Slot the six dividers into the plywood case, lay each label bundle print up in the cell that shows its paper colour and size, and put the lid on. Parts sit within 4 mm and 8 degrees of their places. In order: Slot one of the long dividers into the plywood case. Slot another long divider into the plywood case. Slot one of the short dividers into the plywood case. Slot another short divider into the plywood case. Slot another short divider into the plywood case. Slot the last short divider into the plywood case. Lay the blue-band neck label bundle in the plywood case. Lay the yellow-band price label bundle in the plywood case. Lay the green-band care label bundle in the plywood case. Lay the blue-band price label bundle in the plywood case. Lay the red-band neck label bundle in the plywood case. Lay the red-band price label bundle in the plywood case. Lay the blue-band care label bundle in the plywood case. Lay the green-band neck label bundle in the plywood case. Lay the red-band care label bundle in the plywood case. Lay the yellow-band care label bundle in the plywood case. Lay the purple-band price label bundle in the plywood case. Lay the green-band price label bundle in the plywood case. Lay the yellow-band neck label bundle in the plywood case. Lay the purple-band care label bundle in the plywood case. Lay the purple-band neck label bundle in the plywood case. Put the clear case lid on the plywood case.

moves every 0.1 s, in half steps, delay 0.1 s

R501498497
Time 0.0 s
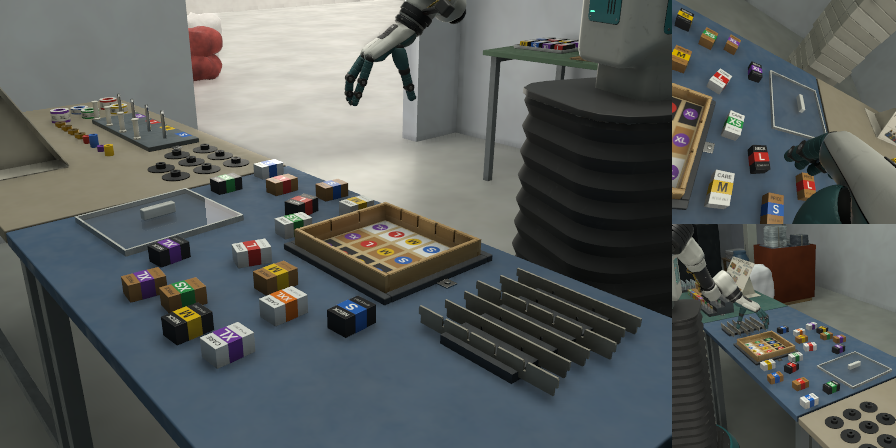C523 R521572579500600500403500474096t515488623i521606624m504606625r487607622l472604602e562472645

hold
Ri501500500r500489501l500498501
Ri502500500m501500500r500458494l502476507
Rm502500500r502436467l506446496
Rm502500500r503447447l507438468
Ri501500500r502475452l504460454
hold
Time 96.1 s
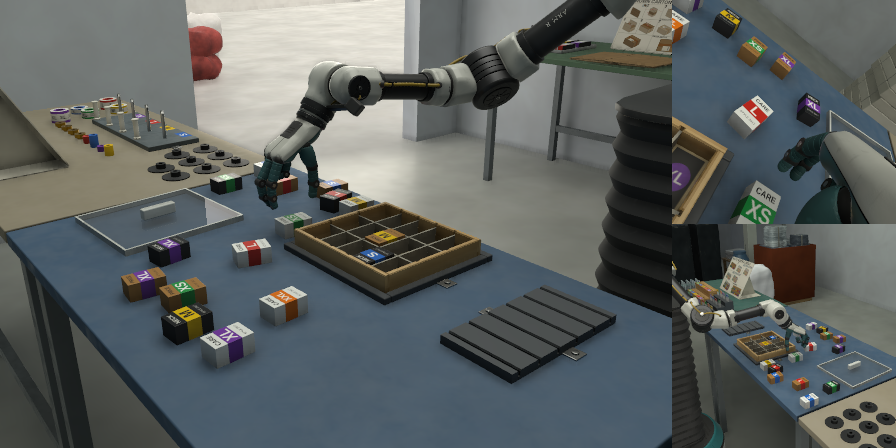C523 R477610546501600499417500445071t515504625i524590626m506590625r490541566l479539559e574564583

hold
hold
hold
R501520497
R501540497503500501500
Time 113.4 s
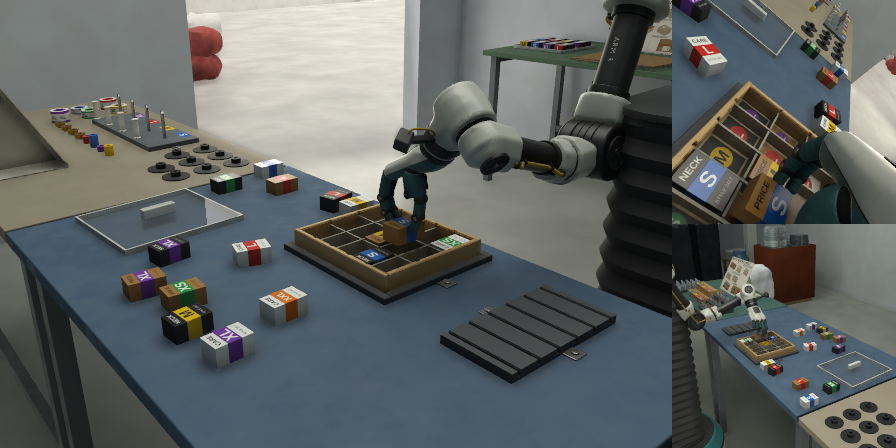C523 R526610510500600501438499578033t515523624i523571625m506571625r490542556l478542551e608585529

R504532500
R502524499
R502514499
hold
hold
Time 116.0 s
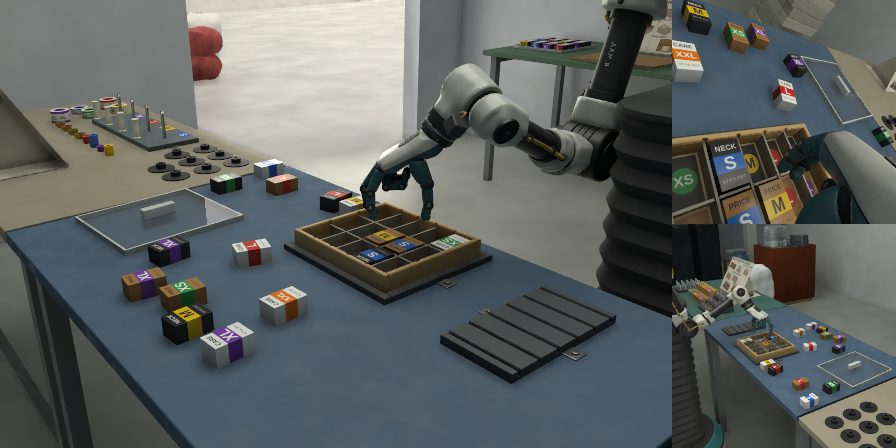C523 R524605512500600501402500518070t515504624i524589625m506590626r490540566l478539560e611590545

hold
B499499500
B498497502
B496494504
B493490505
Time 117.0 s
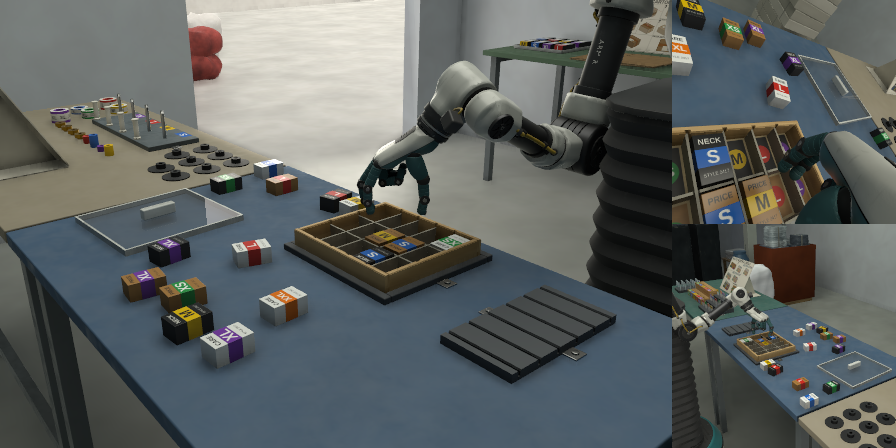C523 R523606519500600501401500515070t515504624i524589625m506590626r490540566l478539560e609590554

B481471515
B480468516
B478466517
B477464518
B476462520
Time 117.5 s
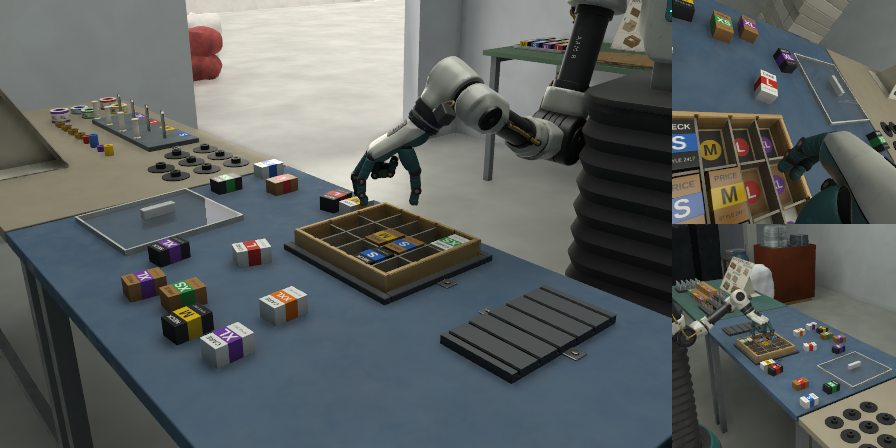C523 R520605531500600501400500508070t515504624i524589625m506590626r490540566l478539560e603590573

B475460521
B474459521
B474458521
B474458521
B473458521
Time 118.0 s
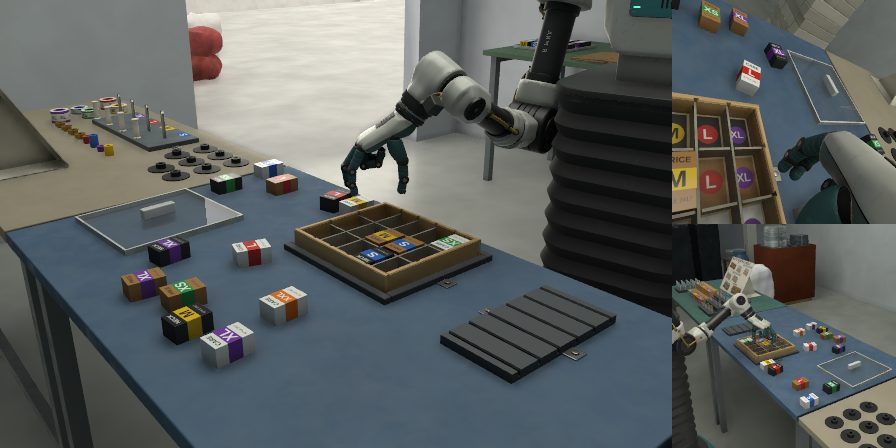C523 R516605546500600501400500500070t515504624i524589625m506590626r490540566l478539560e595590593

B473458521
B474458522
B474459521
B475460520
B476461520
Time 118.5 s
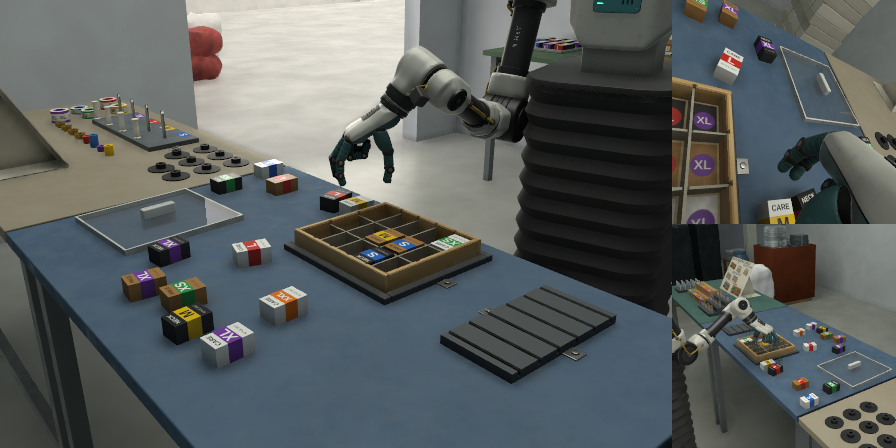C523 R511605559500600501400500493070t515504624i524589625m506590626r490540566l478539560e588590610

B477463519
B477465518
B478467517
B480469516
B482471515
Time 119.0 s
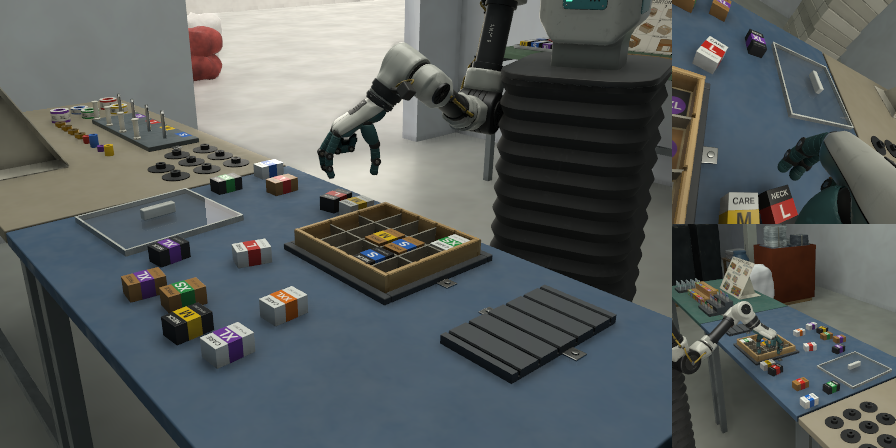C523 R505605571500600500401500486070t515504624i524589625m506590626r490540566l478539560e577590630

R501498497 B484474513
B486477511
B488481510
B489484509
B492488506
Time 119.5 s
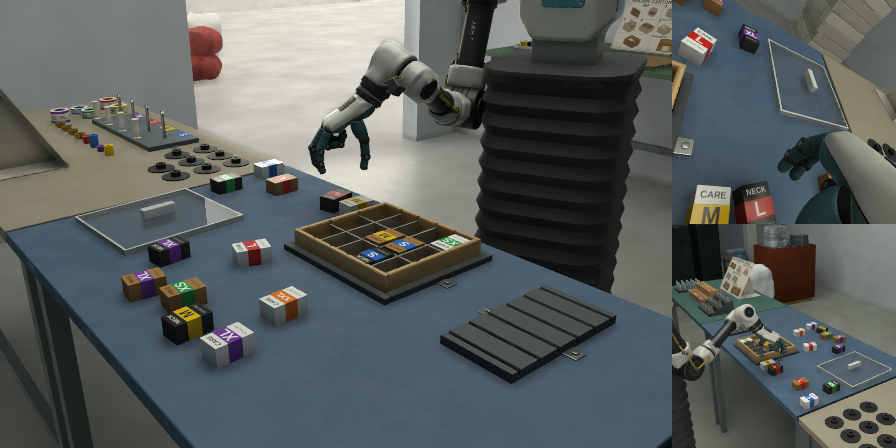C523 R501605578500600500402500482070t515504624i524589625m506590626r490540566l478539560e570590640

B494491504
B496495503
hold
hold
R501498497500498500500
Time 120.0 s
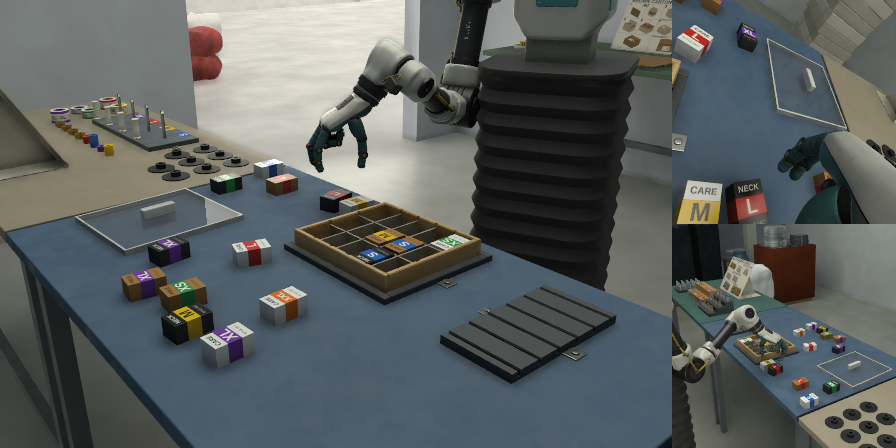C523 R500605580499600500402500481070t515504624i524589625m506590626r490540566l478539560e569590642

R499500498500484500500
R497504499500468500500
R497504499500458500500
R497504499500458500500
R499504496500458500500
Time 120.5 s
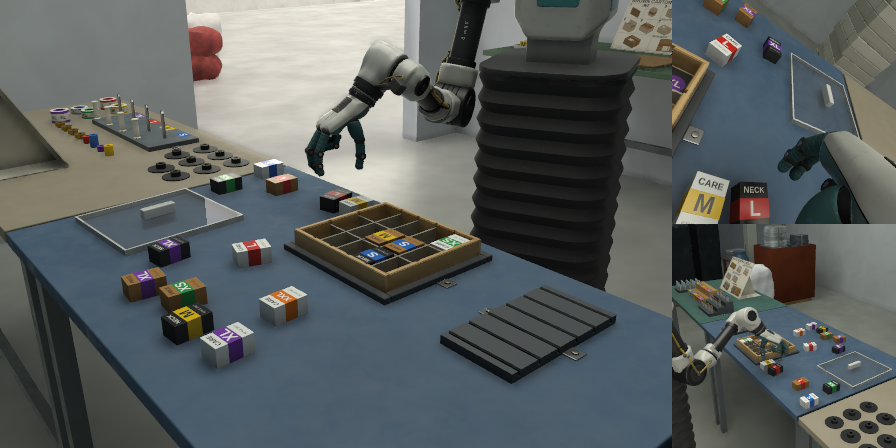C523 R499607579499600501410500457070t515504624i524589625m506590626r490540566l478539560e565590649

R499506496499458498500
R499506496499456498500
R497504497498458501500
R494508496498462501500
R493512494500468500500
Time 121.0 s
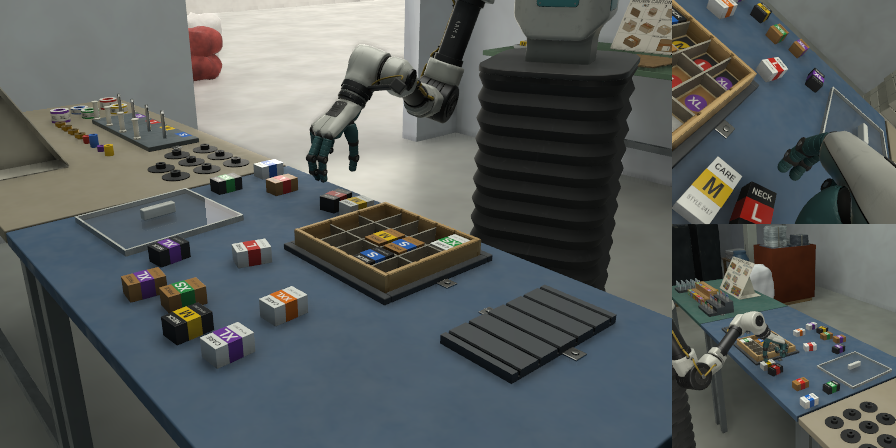C523 R498609578500600500428500430070t515504624i524589625m506590626r490540566l478539560e557589657

R496508495499480498500
hold
hold
hold
R503518501
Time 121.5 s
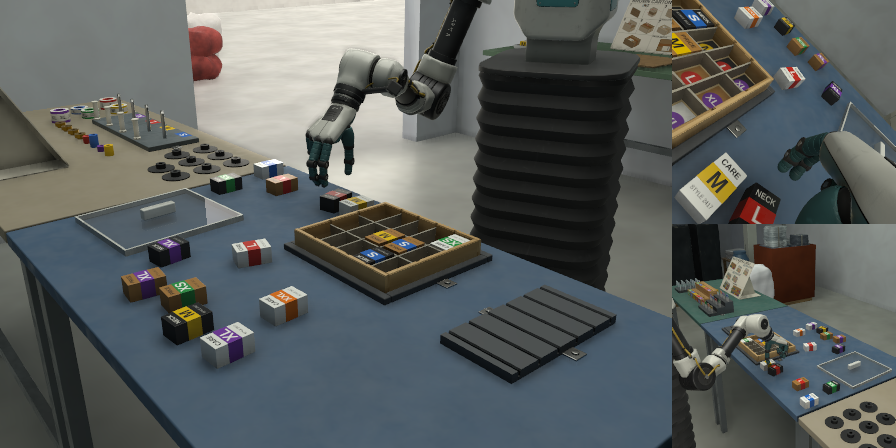C523 R497610578500600500437500422070t515504624i524589625m506590626r490540566l478539560e553588660

R504540500501500502500
R504552500
R504542500
R503524501
hold
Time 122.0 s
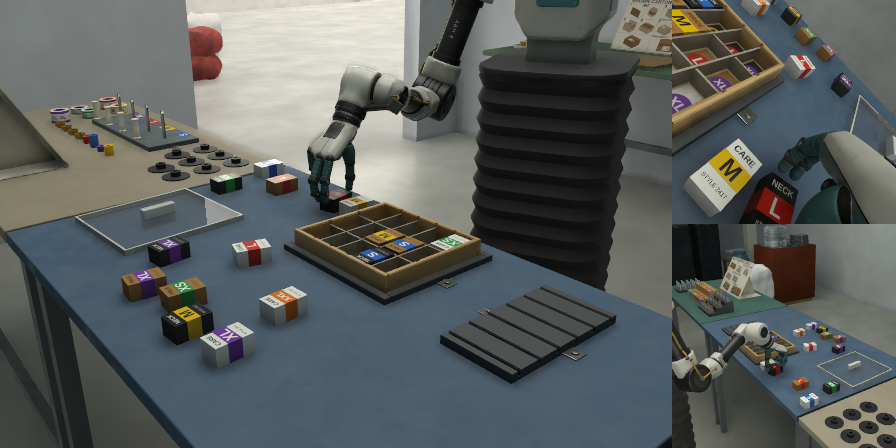C523 R497620578500600500437500422070t515504624i524589625m506590626r490540566l478539560e557589661

hold
hold
Rt500505500i500495500m500495500
hold
Ri500495500m500495500
Rt500504500i500495500m500495500
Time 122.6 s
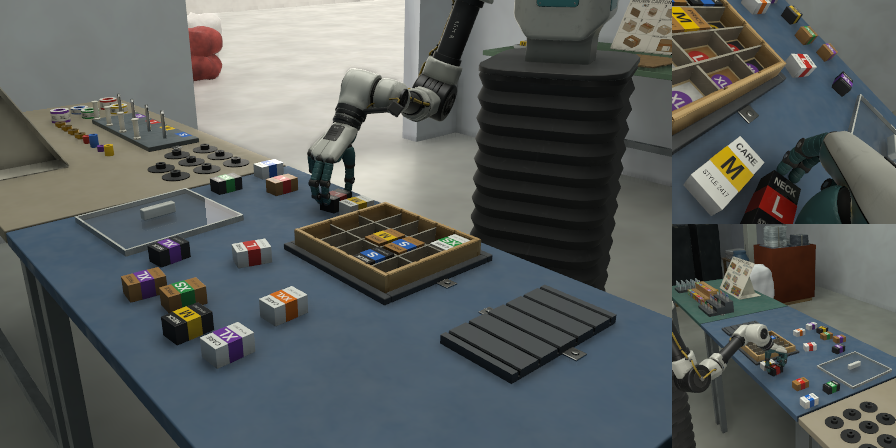C523 R497620578500600500437500422062t515508624i524584625m506585626r490540566l478539560e557589661

Rt500504500i500495500m500495500
Rt500504500i500495500m500495500
Rt501500500i500499500m500499500
Rt500506500i500498500m500498499l501500499
Rt501512500i500496500m500495499r500500497l501500497
Rt501516499i499493500m500493499
R502492499m500493499r500500497
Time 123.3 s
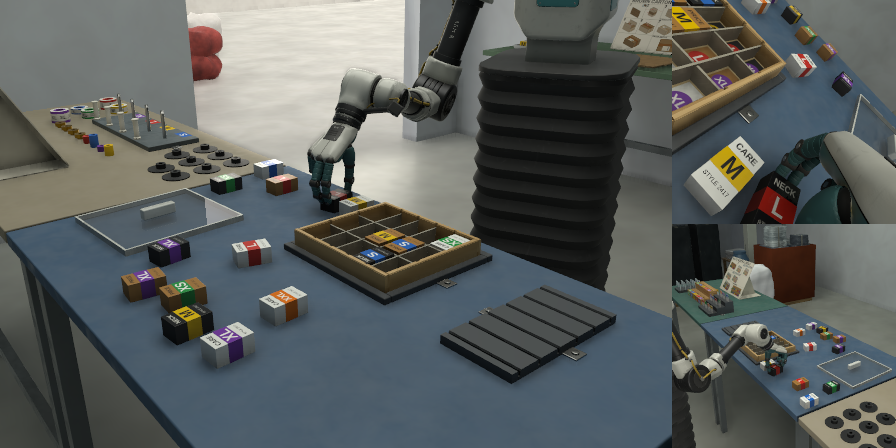C523 R497620578500600500437500422056t515510625i524582625m506581625r490540564l479539558e557589661

R501464497t501515498i499492499m500492498r500500497l501500497
R501434491
R503424463498504501500t500515498r500500497
R505436434500508500500r500500497l500500498
R507460405500510500500
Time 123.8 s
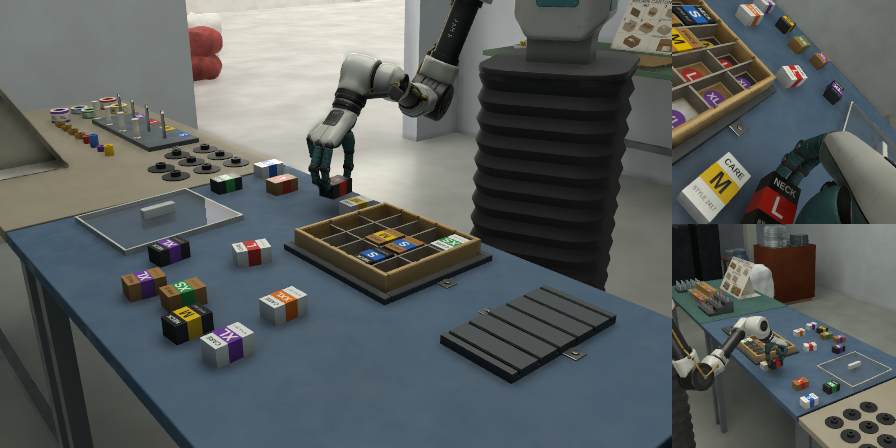C523 R497611576500600500436500423055t515510624i523581625m507581625r490540561l479539555e555588657

R506480393500510500500r500501498l500500498
R507494388500512500500
R507496388500512500500
R507496388500512500500r499501499l500501499
R507496388498512501500
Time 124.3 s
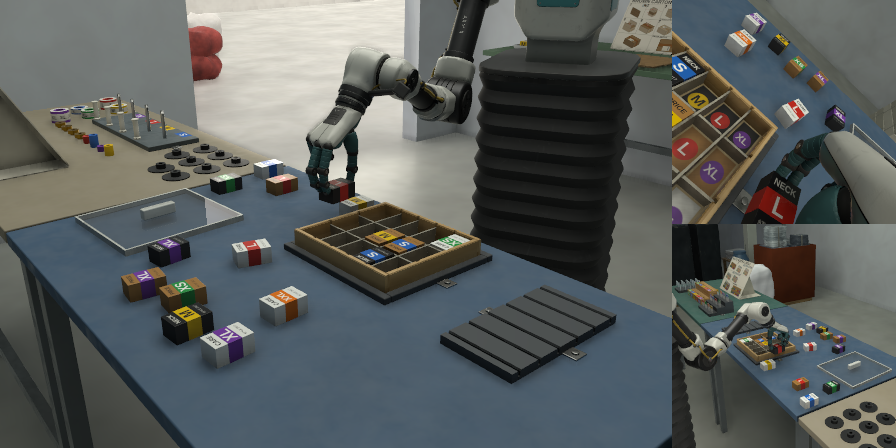C523 R498606550501600500429501429055t515510624i523581625m507581625r490540558l479539553e561583627

R507496388499512503500
R506500393499512503500r500501499l500501499
R507504405499510503500
R506510425498508501500
R503506458m499493499r500502499
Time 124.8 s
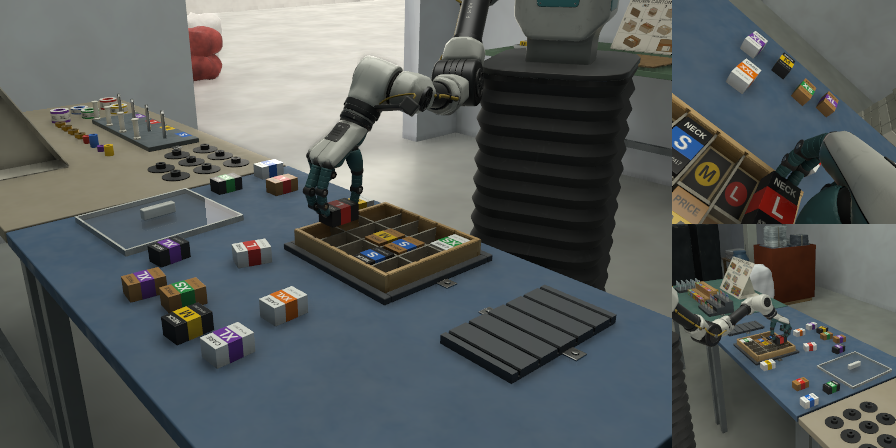C523 R499607521500600500423500437055t515510624i523581625m507581625r490542556l478541551e562566602

R503502486
hold
hold
hold
R499500498498502501500
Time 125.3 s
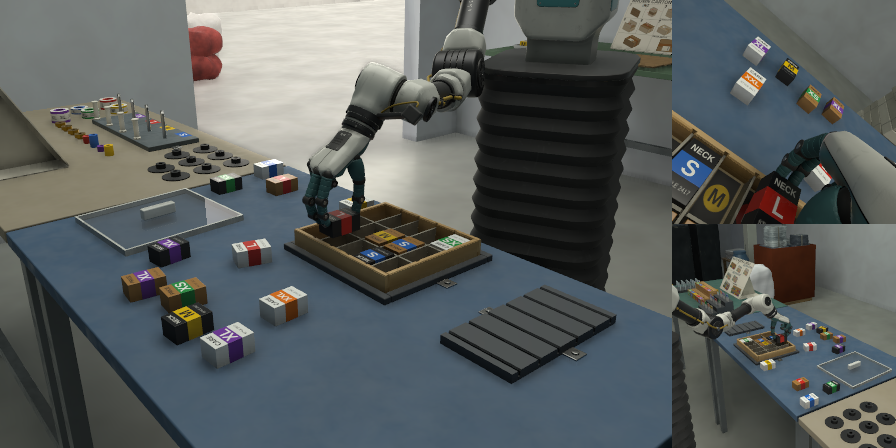C523 R499608518500600500422500438055t515511624i523581625m506581625r490543556l478541551e562565600

R499504498
R499514498
R501524502
R501526502
R503520501
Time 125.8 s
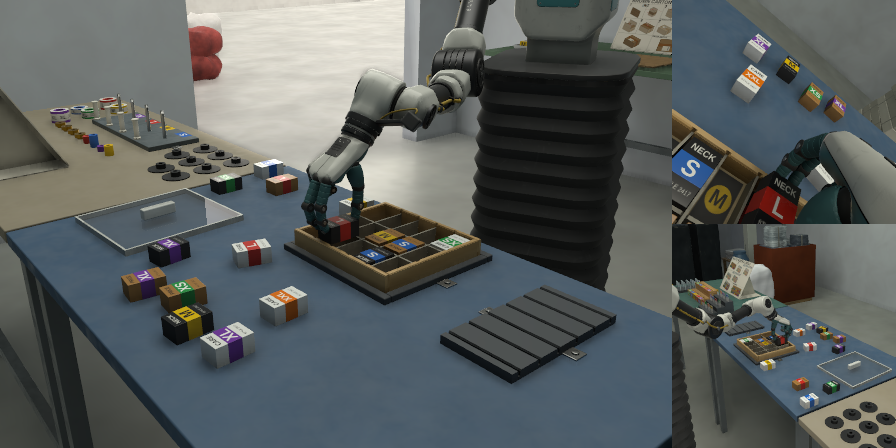C523 R499612517500600499421499438055t515511624i523581625m506581625r490543556l478541551e561564600

R504510500
hold
hold
hold
hold
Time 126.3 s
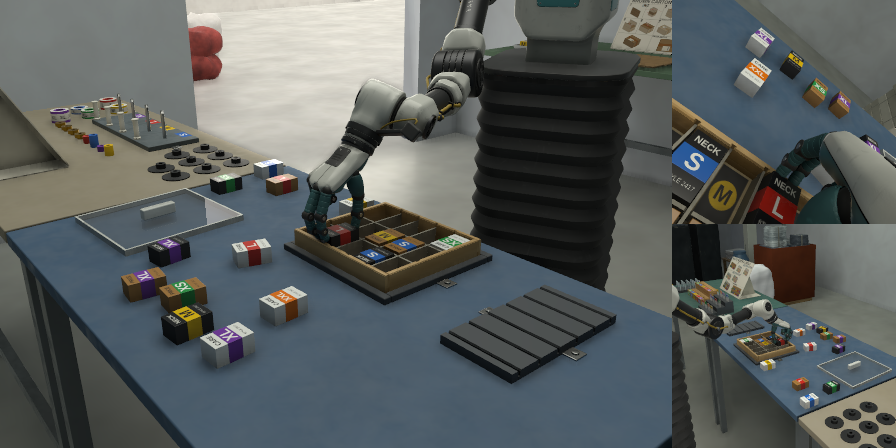C523 R499615517500600499421499438055t515511624i523581625m506581625r490543556l478541551e561565601

R503494501t500508500i500496500m500496500
R503492501t500501500i500499500m500499500
R503488501t500498500i500502500m500502500
R503486501t500496500i500504500m500504500
R503484501t500493500i500509500m500509500r500499502l500499501
R503486501t500494500m500507500r500500504l501497503
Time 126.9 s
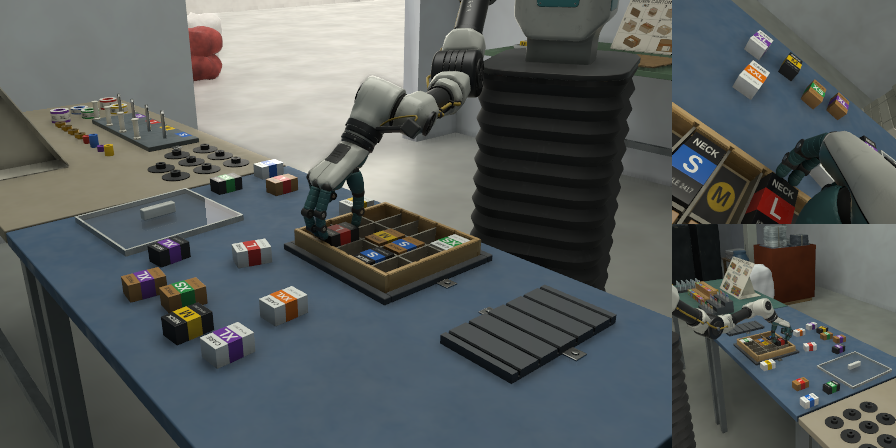C523 R499613517500600499421499438064t515506624i523585625m506585626r490543556l478541551e561565600

R503488501t500497500i500504500r500499504l501498505
Rr500498507
Rt500501500r500498505
Rr500500503l500501503
Rr500500502l500500503
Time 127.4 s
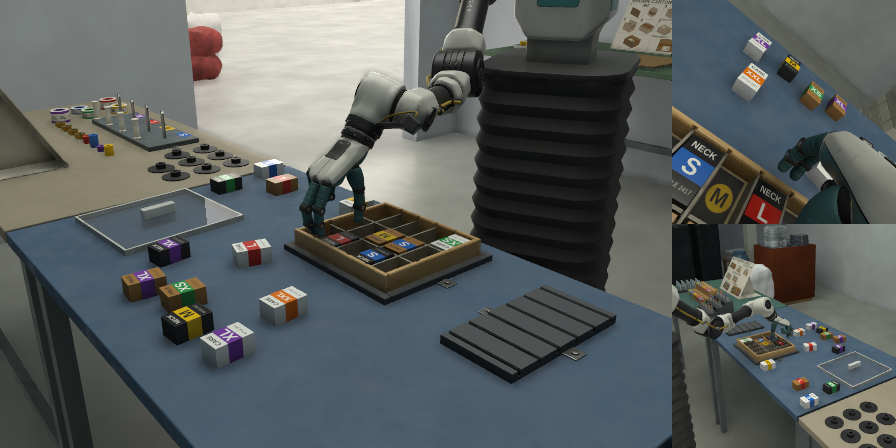C523 R499612517500600499421499438071t514503624i523590625m506590626r490541564l479539556e561565600

R497496514500492500500t501512500i500489500m500489500r500499502l500500503
R488496541500478500500t501504500i500498500m500498500
R478496566500468500500t500503500i500497500m500497500
R473494576500462500500t500503500i500495500m500495500
R473492576500460500500i500496500m500495500
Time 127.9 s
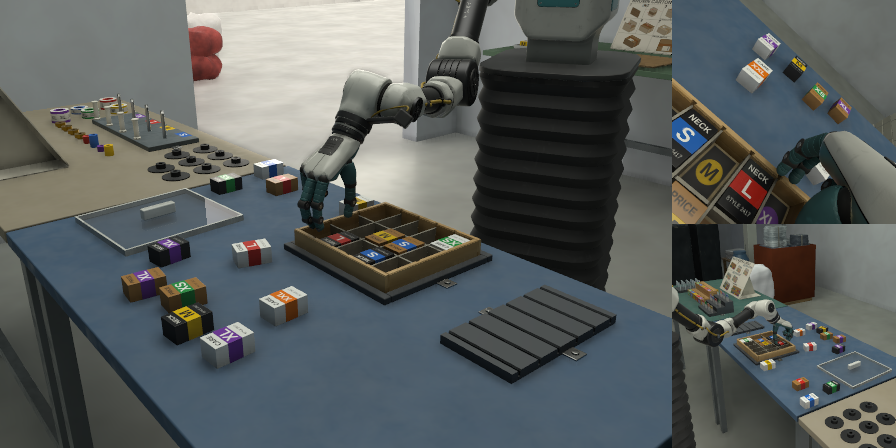C523 R495612528500600499434499425060t515509625i523584626m506584626r490540566l478539559e558572610

R475492576500460500500i500496500m500495500
R477494573500460500500t500499500m500499500
R475494574502460499500t500505499i500497499m500496499
R475492576502460499500t500503500i500498500m500499500
R473492576500460500500t500505500i500497500m500497500
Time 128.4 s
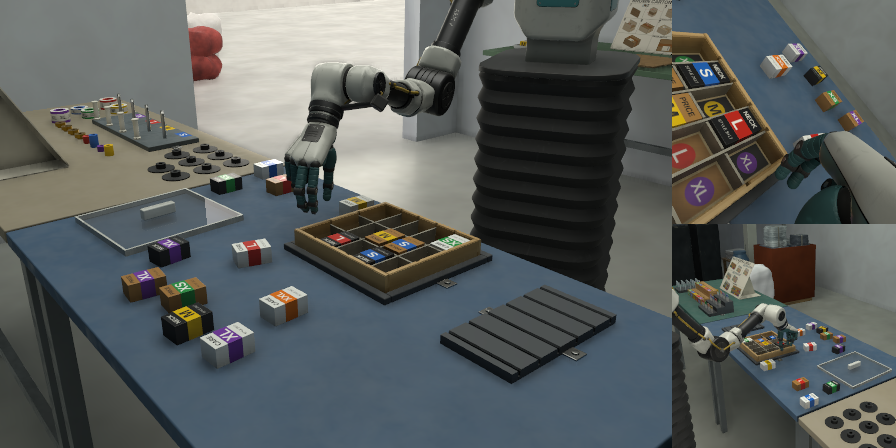C523 R488611546500600500464500407048t515515624i523578625m506578625r490540566l478539559e547578628

R475494576500460500500t500500501i500500501m500501500
R473494576500460500500t500499500
R475492576499462498500i500501500
R473492576499462498500
R473494576502460499500
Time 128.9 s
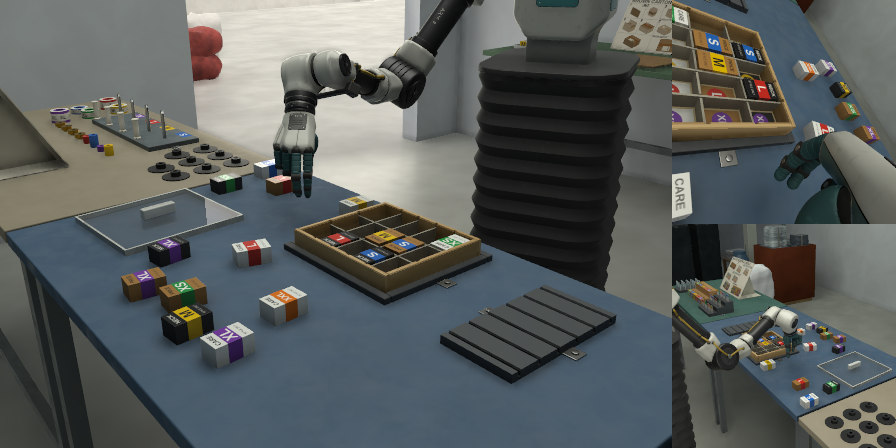C523 R482610565500600499497499400048t515515624i523578626m506579625r490540566l478539559e532575648

R473494576500460500500
R475494576500460500500
R475492576499462498500
R475492576501462497500
R473492575500462500500
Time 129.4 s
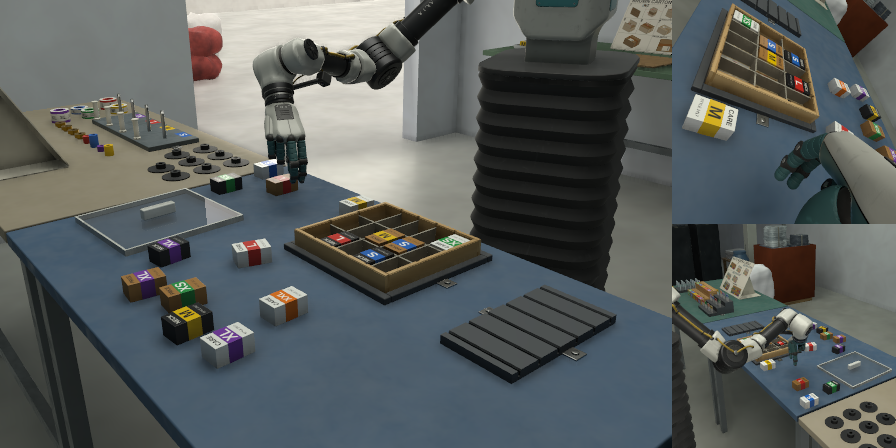C523 R475609584500600500531500405049t515515624i523578626m506579625r490540566l478539559e521565662

R475494574500460500500
R475496576500460500500
R477498573500462500500
R477504569500468500500
R483506551502476499500
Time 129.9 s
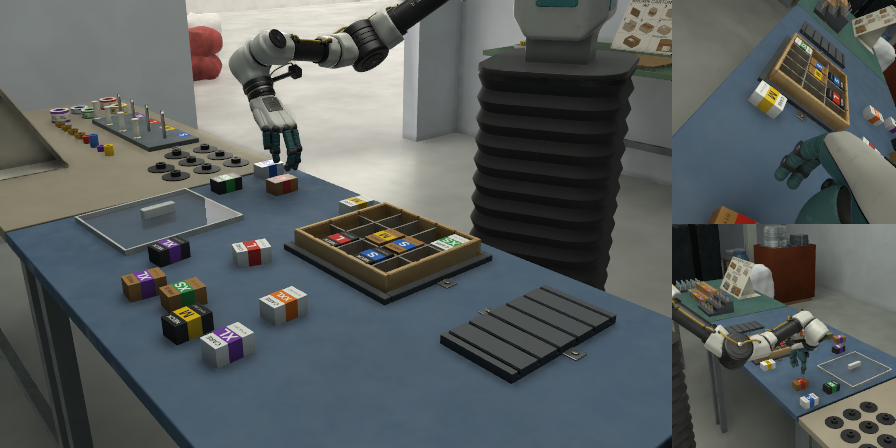C523 R468609602500600499560499420049t515515624i523578626m506579625r490540566l478539559e515557667

hold
R500498506
hold
R504496500
hold
hold
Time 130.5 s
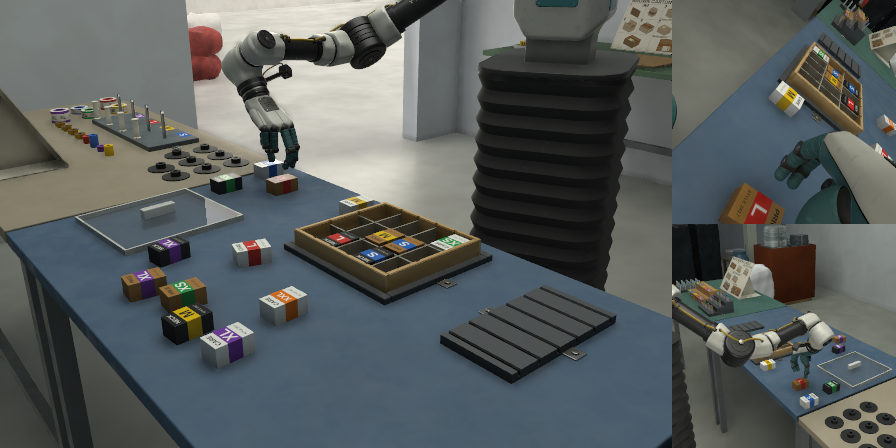C523 R467610605500600500564500423049t515515624i523578626m506579625r490540566l478539559e514557667

R504520499
R504540499
R506550498
R503540501
R504524500
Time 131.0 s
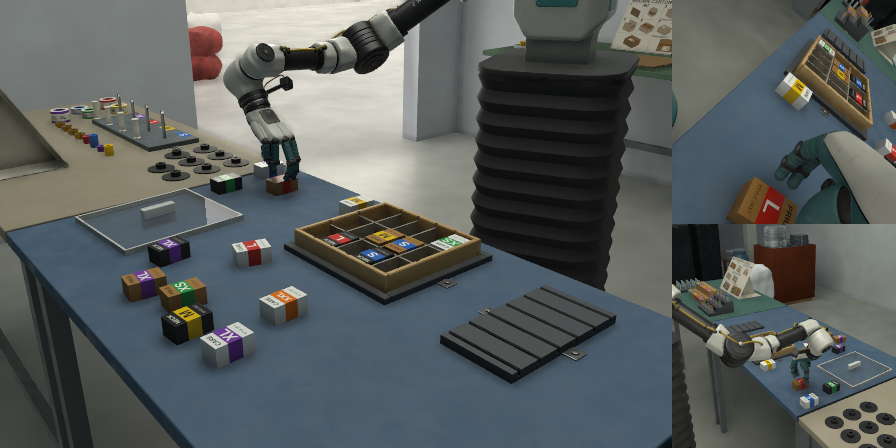C523 R468619605501600500564500423049t515515624i523578626m506579625r490540566l478539559e516560663

hold
hold
hold
R503496501
Rt500505500i500495500m500495500
hold
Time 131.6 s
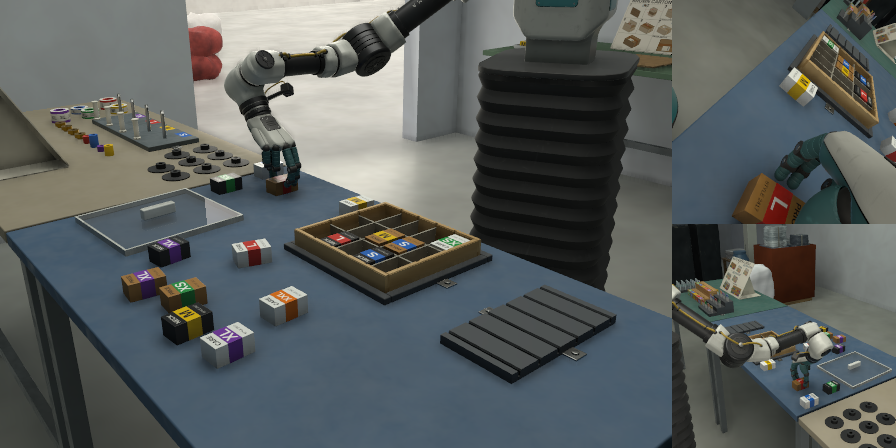C523 R468621605500600500564500423047t515516624i523578626m506578625r490540566l478539559e517560662

Rt500505500i500495500
Rt500504500i500495500m500495500
Rt500504500i500494500m500495500
Rt500504500i500494500
Rt500501500i500499500m501500500
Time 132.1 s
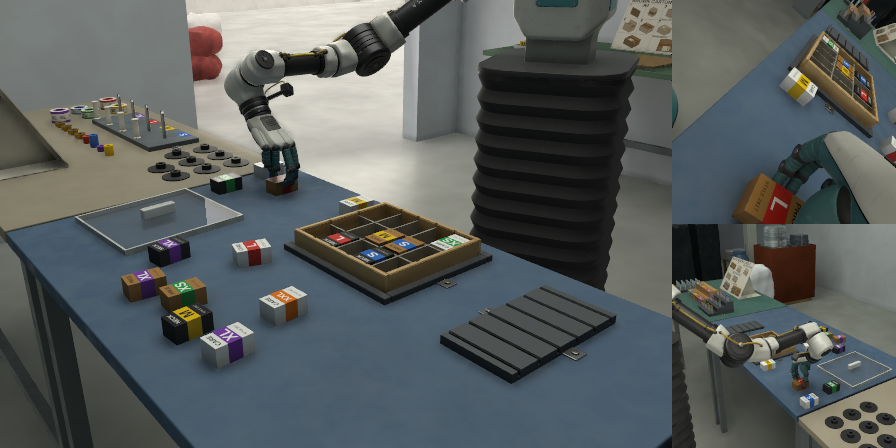C523 R468620605500600500564500423035t515520625i524570626m506571625r490540566l478539559e517560662

Rt500507499i500497499m500498499r500500499
Rt501512497i499495498m500496498r500500497l501500497
Rt501516497i499493498m500493498
R502476499t501514497m500494498r500500497
R504442499t501514497i499492498m500493498r500500497l501500497
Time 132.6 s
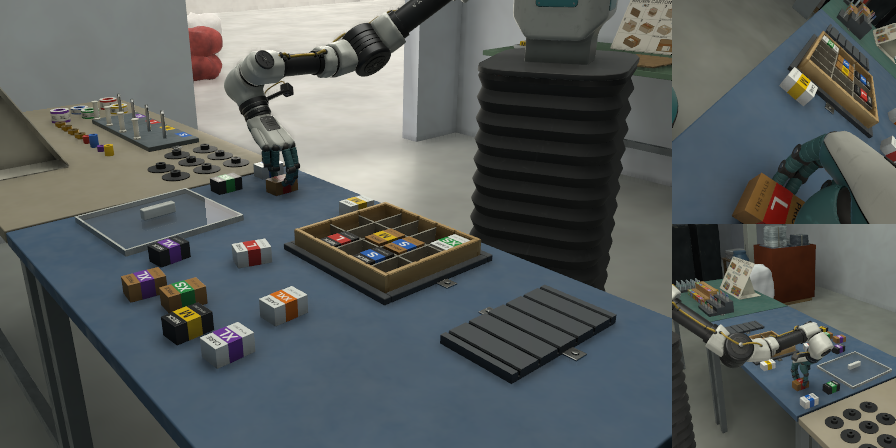C523 R468620605500600500564500423033t515522624i523570625m506571625r490540563l479539557e517560662

R514422482
R535428452r500500497
R552450422r500500497l500500498
R558474405
R561490397
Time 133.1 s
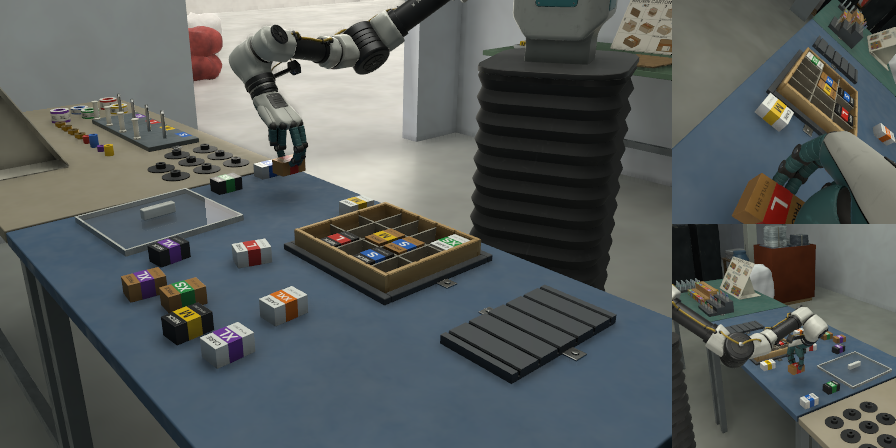C523 R475606592500600500564500423033t515522624i523570625m506570625r491540559l479539553e517561660

R563496397498502501500r500501498l500501499
R563496397
R563496401
R564496399r499501499l500501499
R562496399
